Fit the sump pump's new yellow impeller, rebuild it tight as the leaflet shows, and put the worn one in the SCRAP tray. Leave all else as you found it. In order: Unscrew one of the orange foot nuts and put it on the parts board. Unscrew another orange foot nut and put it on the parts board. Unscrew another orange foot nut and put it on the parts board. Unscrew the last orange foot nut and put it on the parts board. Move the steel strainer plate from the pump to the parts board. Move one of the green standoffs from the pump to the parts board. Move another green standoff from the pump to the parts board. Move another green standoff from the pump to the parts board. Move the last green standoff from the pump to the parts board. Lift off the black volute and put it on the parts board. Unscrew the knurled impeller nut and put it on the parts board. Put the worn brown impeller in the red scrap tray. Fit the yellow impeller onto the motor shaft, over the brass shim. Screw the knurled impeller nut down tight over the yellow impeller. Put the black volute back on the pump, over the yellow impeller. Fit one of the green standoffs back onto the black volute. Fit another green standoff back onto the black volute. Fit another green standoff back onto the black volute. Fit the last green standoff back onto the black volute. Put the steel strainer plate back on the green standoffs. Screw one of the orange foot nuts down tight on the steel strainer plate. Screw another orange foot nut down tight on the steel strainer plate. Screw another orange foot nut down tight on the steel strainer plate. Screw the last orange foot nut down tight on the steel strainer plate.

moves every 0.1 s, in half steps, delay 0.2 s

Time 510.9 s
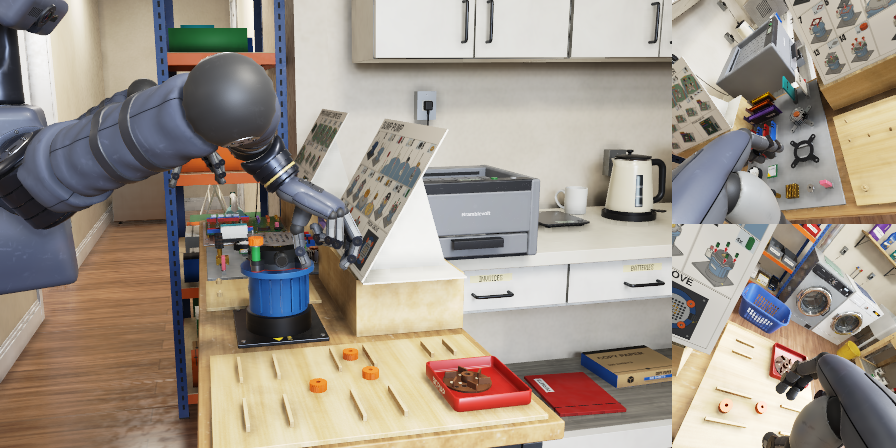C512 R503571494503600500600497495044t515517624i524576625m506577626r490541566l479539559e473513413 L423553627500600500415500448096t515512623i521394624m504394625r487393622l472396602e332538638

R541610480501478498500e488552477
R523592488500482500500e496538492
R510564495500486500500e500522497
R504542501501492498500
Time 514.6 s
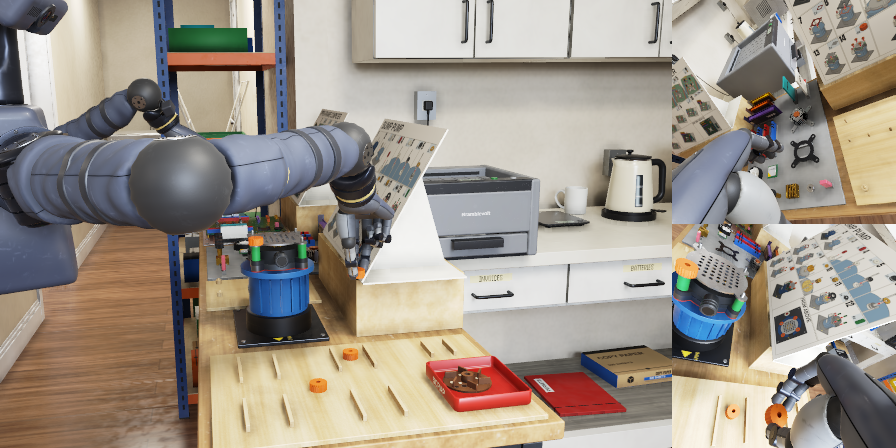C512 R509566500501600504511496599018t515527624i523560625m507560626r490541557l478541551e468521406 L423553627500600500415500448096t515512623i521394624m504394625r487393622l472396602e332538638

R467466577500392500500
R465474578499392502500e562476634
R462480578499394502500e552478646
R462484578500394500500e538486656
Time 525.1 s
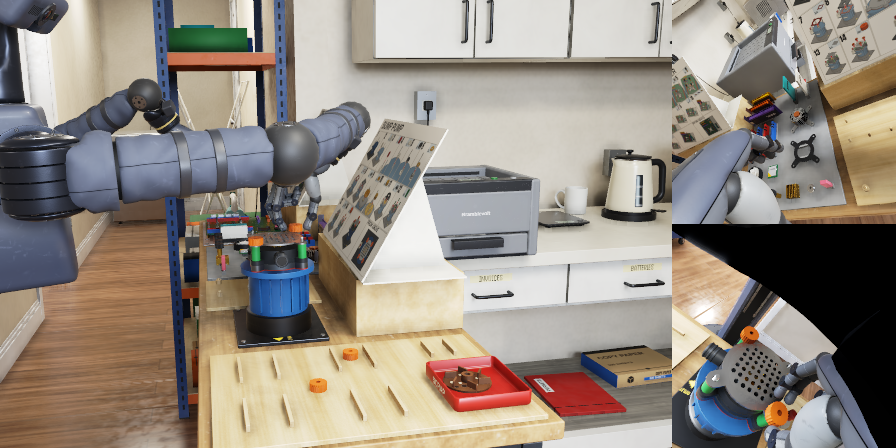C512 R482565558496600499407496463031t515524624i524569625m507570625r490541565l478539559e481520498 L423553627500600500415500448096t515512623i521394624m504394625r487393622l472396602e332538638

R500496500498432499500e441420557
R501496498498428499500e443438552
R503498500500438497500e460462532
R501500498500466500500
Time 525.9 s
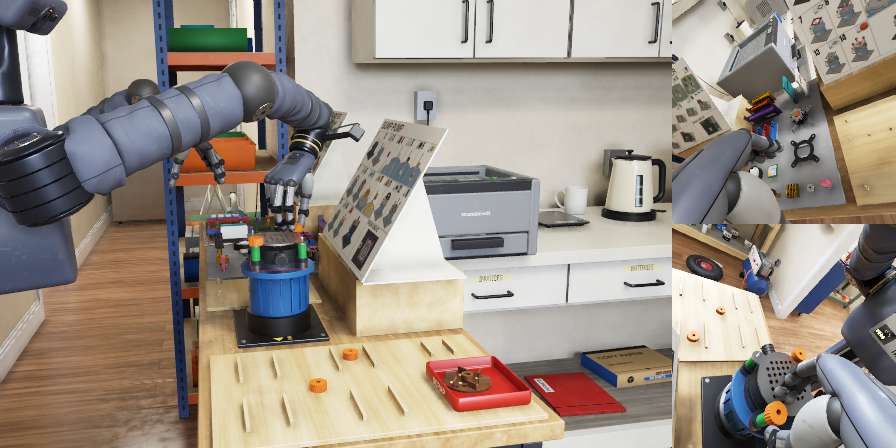C512 R483564557498600497451496413031t515524624i524569625m507570625r490541565l478539559e468502511 L423553627500600500415500448096t515512623i521394624m504394625r487393622l472396602e332538638

R499500502500502500500
R500502500500504500500t500505500i500496500m500495500
R501502498500508500500t500499500i500496500m500495500
R501500498500526500500t500499500i500496500m500495500
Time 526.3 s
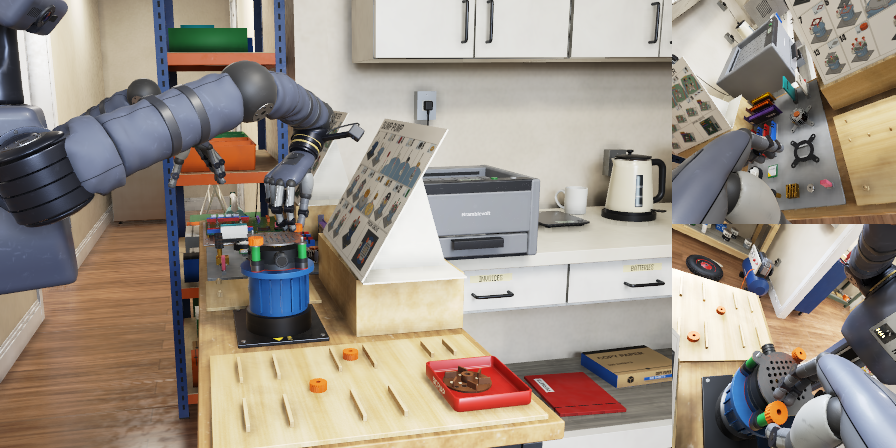C512 R483564558498600497449496414023t515527624i524566625m507566625r490541565l478539559e468503511 L423553627500600500415500448096t515512623i521394624m504394625r487393622l472396602e332538638

R500500500500548500500i500498500m500495500e524520481
R500500500500576500500t500505499m500499499e546536455
R503502500502600501500t501510498i499497499m499497498r500500498l501500498e561538428
R504502498502610501500t502514497i499495498m499497498r500500497e563532404
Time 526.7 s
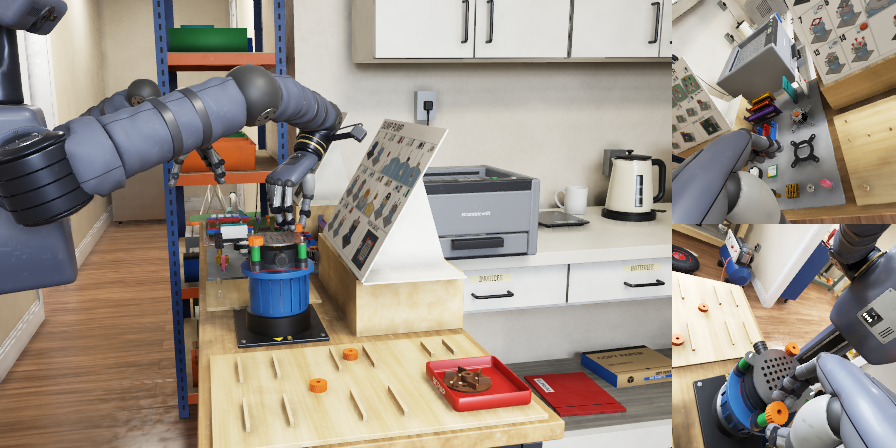C512 R483564558498600497428497431021t515526625i524564626m507562626r490541565l478539559e474507506 L423553627500600500415500448096t515512623i521394624m504394625r487393622l472396602e332537638

R501500496500612500500t503512497i499494498m500496498r500500497l501500497e559526387
R500500494500614500500i499493498m500495498r500500497e554530378
R498498496502614501500r500500497l500500498
R498498496503614500500t504512497r500500497l500500498
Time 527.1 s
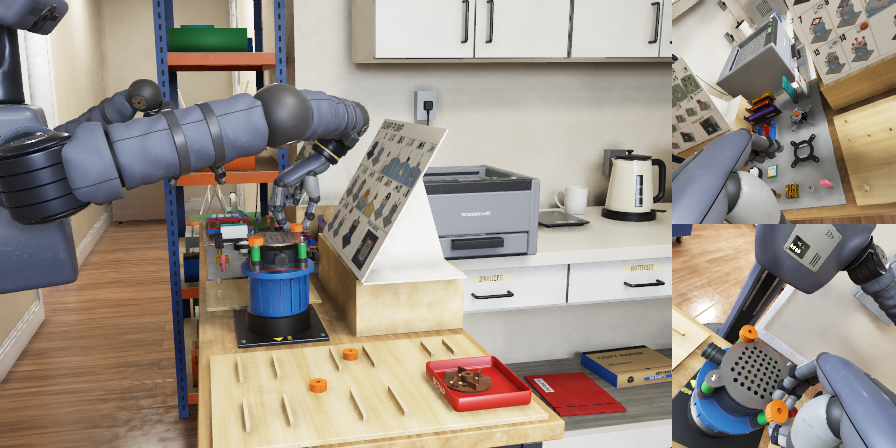C512 R483564558497600499400497506018t513529624i524563625m506562625r490540562l479539557e486514484 L423553627500600500415500448096t515512623i521394624m504394625r487393622l472396602e332537638

R498498496503612500500
R497498497503604500500r500501497l500501498e495460407
R496500499503596500500e483436433
R496500499503586500500t505512497l500501498
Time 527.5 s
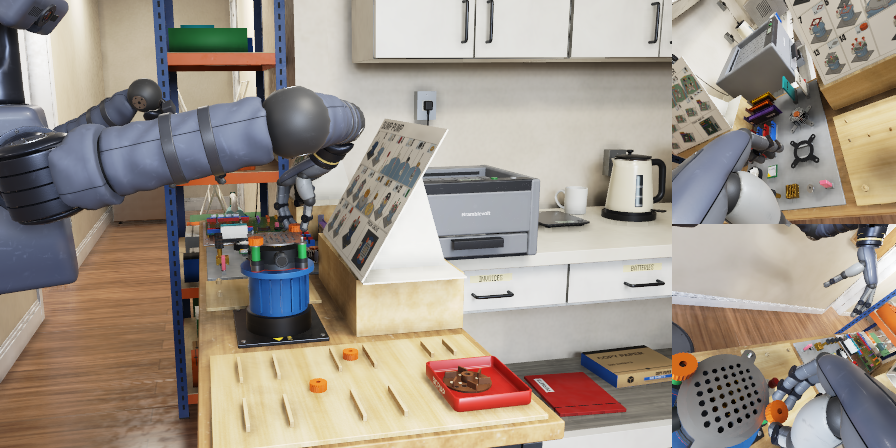C512 R483564558498600502439497579018t513529624i524563625m506562625r490540559l479539554e488509460 L423553627500600500415500448096t515512623i521394624m504394625r487393622l472396602e332537638

R496498499503572500500r499501498l500501498e466414487
R494500500502562501500
R494500500500560500500e438386536
R494500500500554497500
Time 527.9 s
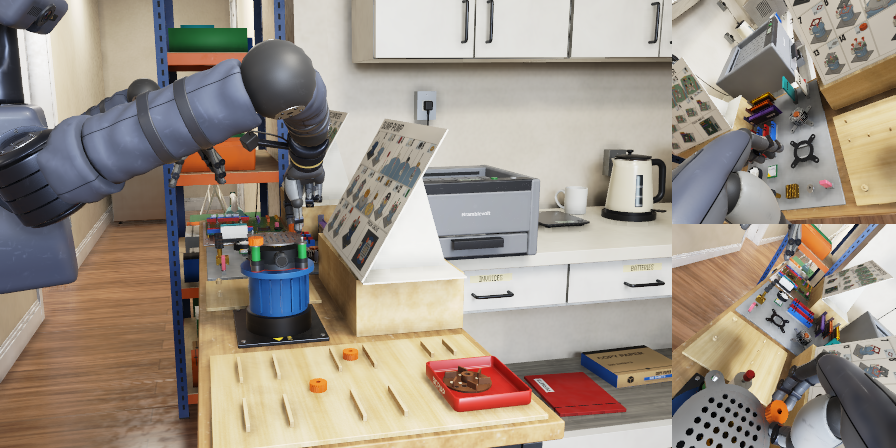C512 R483564557500600504495496600018t514529624i524563625m506562625r490542557l478541552e481491456 L423553627500600500415500448096t515512623i521394624m504394625r487393622l472396602e332537638

R494498500500548497500e415396567
R496498499500544500500e433432554
R497500500500544500500e464468533
R497500500498544499500e494496516
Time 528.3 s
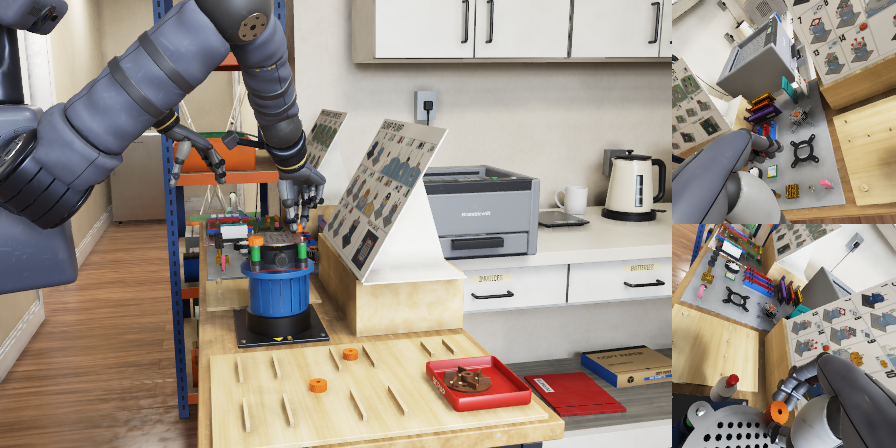C512 R483564557501600504535496594018t514529624i524563625m506562625r490542556l478541551e466471468 L423553627500600500415500448096t515512623i521394624m504394625r487393622l472396602e332538638

R497500500498564499500e501504524
R496500502498588499500
R496500505500602497500e497512566
R496500505500608497500e528550566
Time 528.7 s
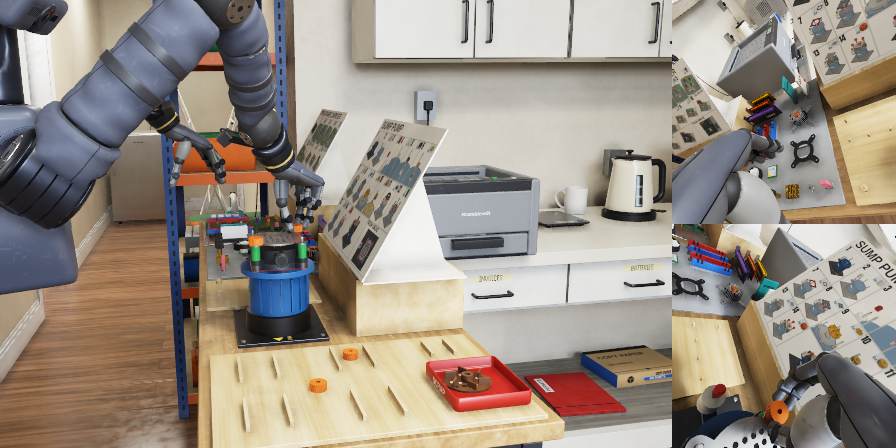C512 R483564557502600503571497570018t514529624i524563625m506562625r490542556l478541551e464470475 L424553626500600500415500448096t515512623i521394624m504394625r487393622l472396602e332537638

R499500504500612500500e544580569
R500500503500612500500e542594575
R500500503498612499500e518576581
R500500503497614500500e484542584
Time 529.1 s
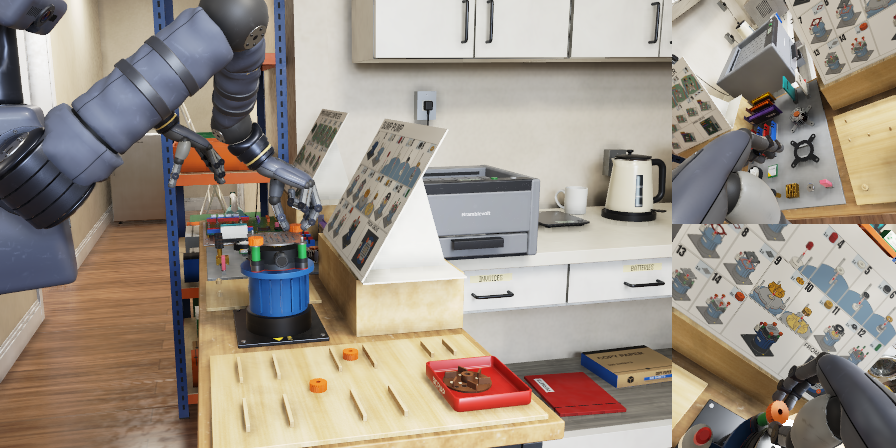C512 R483564557504600501600496495018t514529624i524563625m506562625r490542556l478541551e472485489 L423553627500600500415500448096t515512623i521394624m504394625r487393622l472396602e332538638

R499500502497614500500
R500500503498612499500
R500500503498596499500
R502500501500574500500e505548528
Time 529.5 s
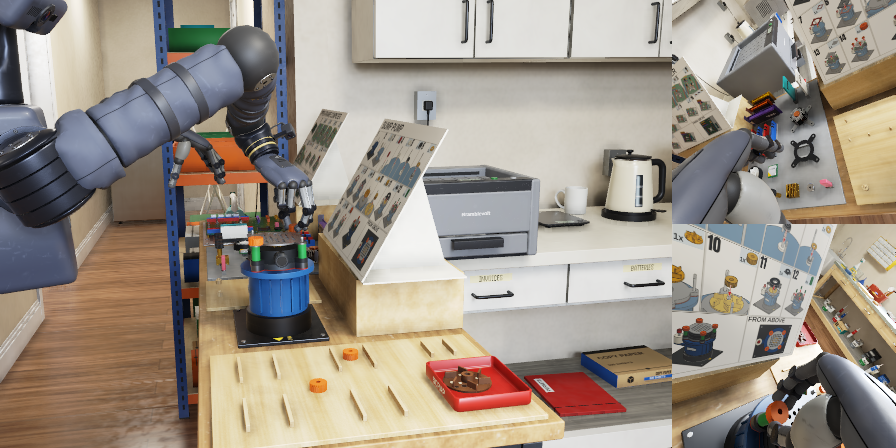C512 R483564557502600497553496415018t515530624i524563625m506562625r490542556l478541551e469494505 L423553627500600500415500448096t515512623i521394624m504394625r487393622l472396602e332537638

R502500501500560500500e503534518
R501502498499554502500e474492528
R500500500499542502500e460468529
R502498501500520500500i499493498m500496499r500501500l500501499
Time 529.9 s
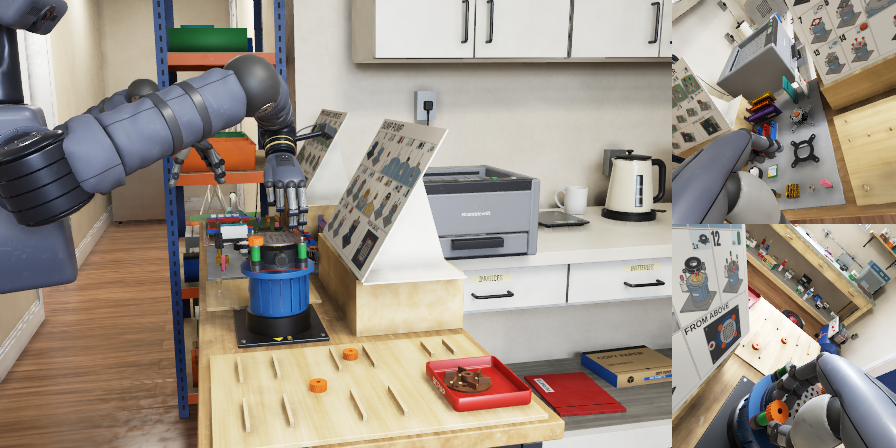C512 R483565558501600496510496401018t515530624i524563625m506562625r490542556l478541551e467499510 L423553627500600500415500448096t515512623i521394624m504394625r487393622l472396602e332537638

hold
R501500498500500500500
hold
hold
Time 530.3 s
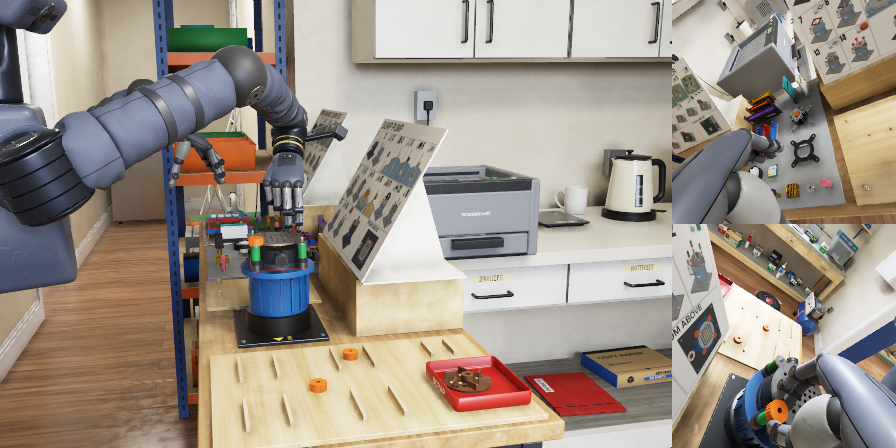C512 R483564558500600496497496400018t515530624i524563625m506562625r490543556l478542551e465497512 L423553627500600500415500448096t515512623i521394624m504394625r487393622l472396602e332537638

R501500498500498500500t501506499i499496499m500498499
R501500498500492500500t500499500i500499500m500499500
R501500498500474500500t500499500i500502500m500502500e511504491
R500500500500452500500t500498500i500503500m500503500e522508480
R500500500500424500500t500497500i500504500m500504500e523494470
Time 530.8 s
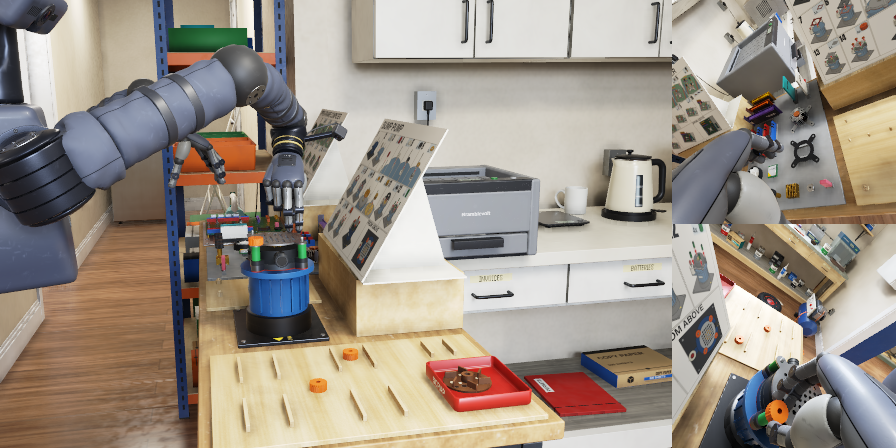C512 R483564558500600496502496400020t515528624i524564625m506562625r490543556l478542550e465497511 L423553627500600500415500448096t515512623i521394624m504394625r487393622l472396602e332537638

R500500500500400500500t500497500i500504500m500504500
R498498499501390498500m500504500r500499501l500499501
R498498499501388498500r500499504l501497503
R500498497500388500500l500499504
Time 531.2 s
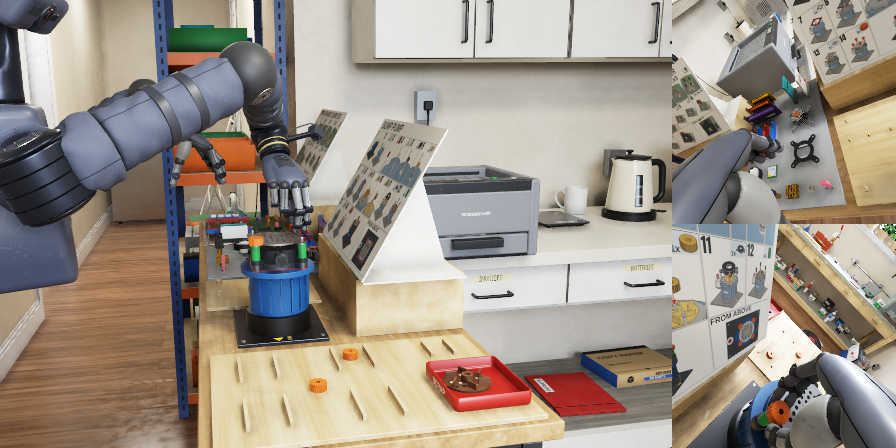C512 R483565558502600497560496420028t515525624i524569625m506567625r490543556l478542551e470492502 L423553627500600500415500448096t515512623i521394624m504394625r487393622l472396602e332537638

R501500498498390499500r500499507l501498504
R501500498500390500500r500499505l501499505e532490407
R498500499500388500500r500499505
R498500499500388500500r500500502l500500503e533516389
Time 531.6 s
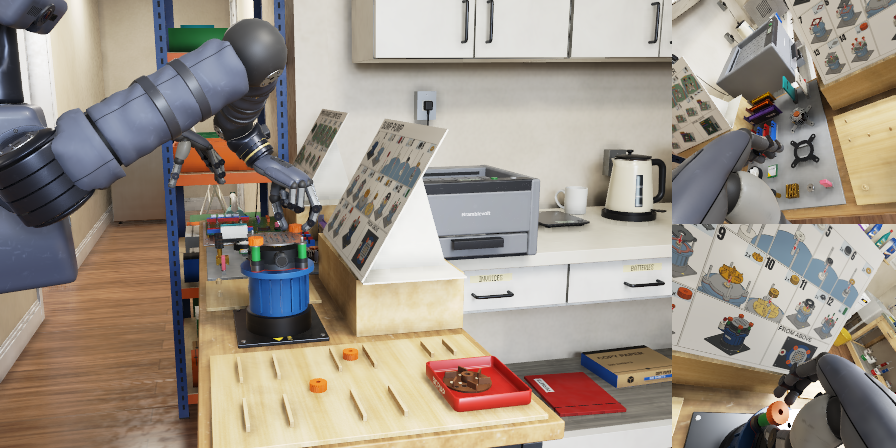C512 R483564558504600500600496493030t515524624i524569625m506569625r490541562l478539555e476488484 L423553627500600500415500448096t515512623i521394624m504394625r487393622l472396602e332537638

R500500497500390500500r500500501
R503500497500402500500e524530407
R504500498502414501500
R503502500500422503500
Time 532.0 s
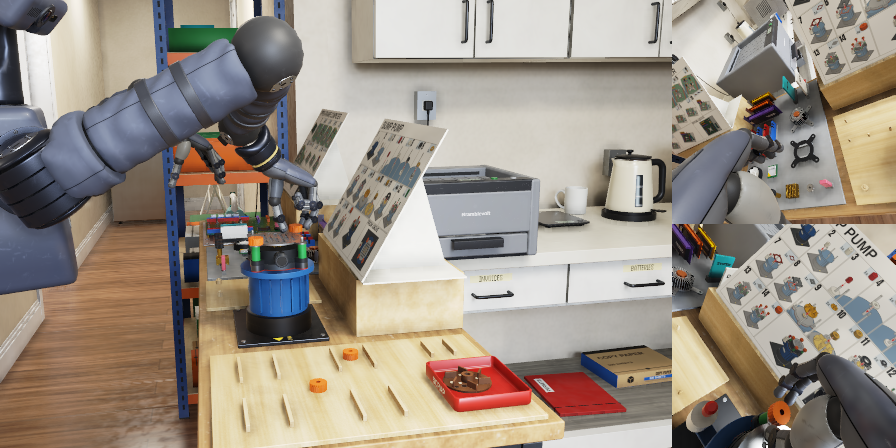C512 R482564557504600502571496570030t515524624i524569625m506569625r490540566l478539559e482493462 L423553627500600500415500448096t515512623i521394624m504394625r487393622l472396602e332537638

R503502500500428503500
R504500501502434501500
R504500501502434501500e522570487
R502500501500430500500e528606498
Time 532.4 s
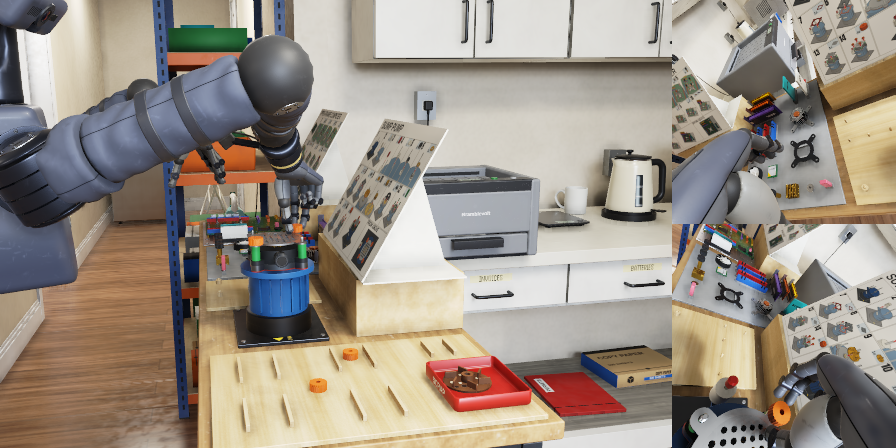C512 R483564557501600504515496599030t515524624i524569625m506569625r490540566l478539559e485501453 L423553627500600500415500448096t515512623i521394624m504394625r487393622l472396602e332537638

R503502500500424500500e524614518
R504502498500418500500e516604537
R501502498500408500500
R499502502498396499500
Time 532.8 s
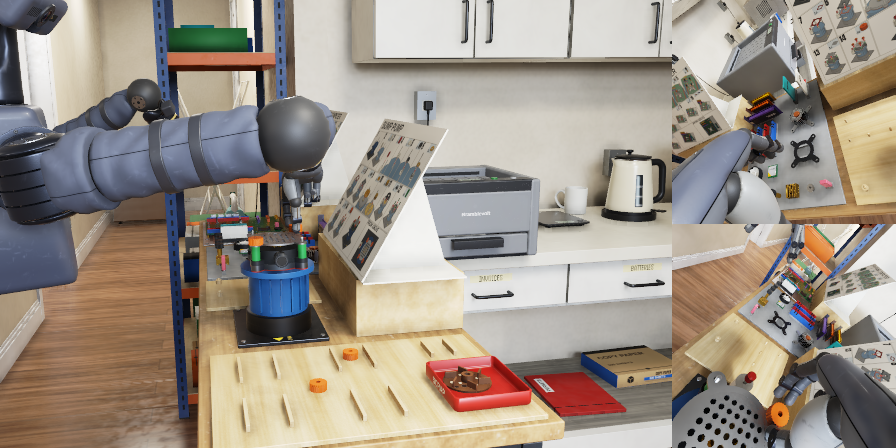C512 R483564557499600504467496594030t515524624i524569625m506569625r490540566l478539559e490524456 L423553627500600500415500448096t515512623i521394624m504394625r487393622l472396602e332538638

R497500503498390499500
R497500503498388499500e483494616 Le500500500
R500500503498386499500
R500498503498388499500e460470618
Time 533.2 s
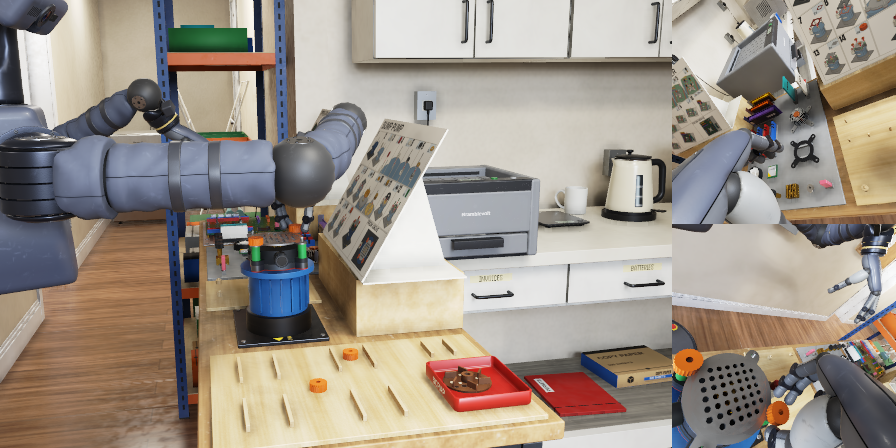C512 R483565557497600502410496543030t515524624i524569625m506569625r490540566l478539559e489529477 L423553627500600500415500448096t515512623i521394624m504394625r487393622l472396602e332537638

R499498502498406499500e461460593
R499496502498426496500e465444570
R500498500498434496500e460424560
R501498498498436496500e450412560
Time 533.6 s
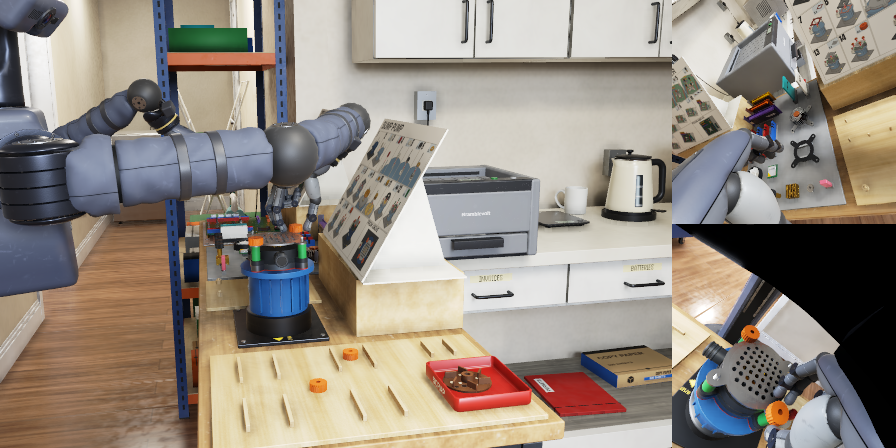C512 R483565558495600500405495469030t515524624i524569625m506569625r490540566l478539559e481521498 L423553627500600500415500448096t515512623i521394624m504394625r487393622l472396602e332538638

R503498500500432497500e442420556
R502498501500428497500e445440550
R500498500498436499500e459464533
R501498498497466500500
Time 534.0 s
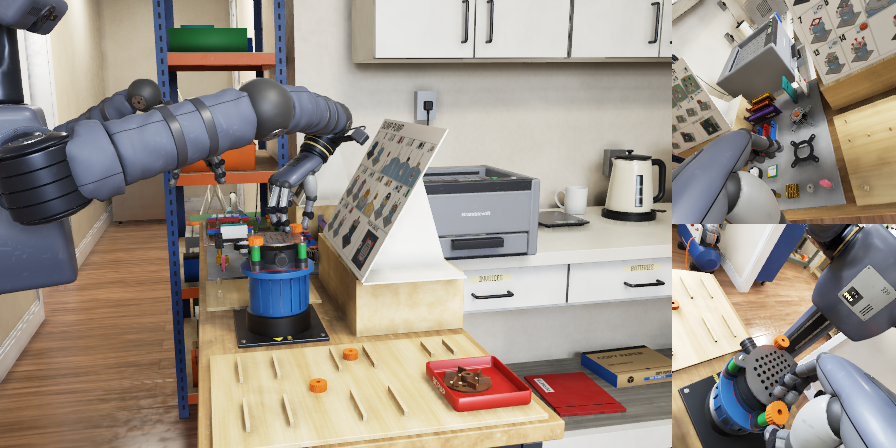C512 R483565558498600498432497426030t515524624i524569625m506569625r490540566l478539559e470505510 L423553627500600500415500448096t515512623i521394624m504394625r487393622l472396602e332537638

R501500498500490500500
hold
hold
R500500500500502500500t500505500i500495500m500495500
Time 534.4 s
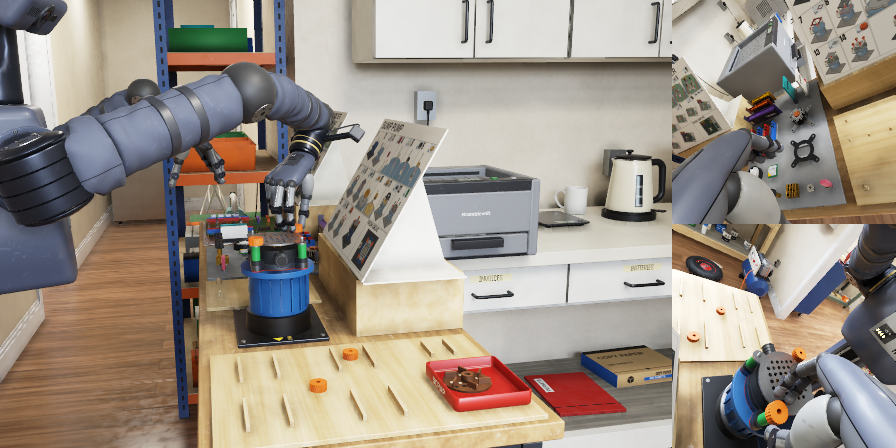C512 R483564558498600497451496413030t515524624i524569625m506569625r490540566l478539559e468503512 L423553627500600500415500448096t515512623i521394624m504394625r487393622l472396602e332538638

R500498500500504500500
R501498498500504500500t500505500i500495500m500495500
R501500498500508500500t500502500i500495500m500495500
R498500499500526500500t500499500i500494500m500495500
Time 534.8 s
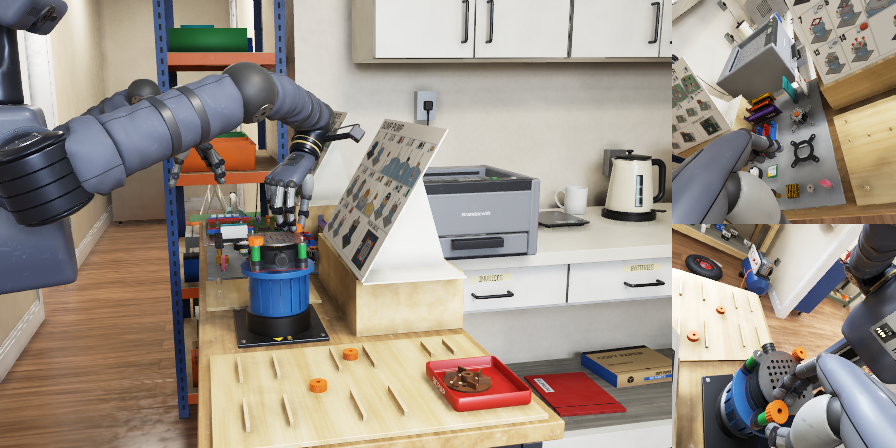C512 R483564558498600497449496414022t515528625i524565625m506565625r490540566l478539559e468503511 L423553627500600500415500448096t515512623i521394624m504394625r487393622l472396602e332538638

R498500499500546500500t500503499i499499499m500499499e525520479
R500502500500576500500t501509498i499498499m500499499r500500499l501500499e546536455
R503502500502600501500t501514496i499497498m500498498r500500497l501501497e561538428
R503500497502610501500t501511498e563530404
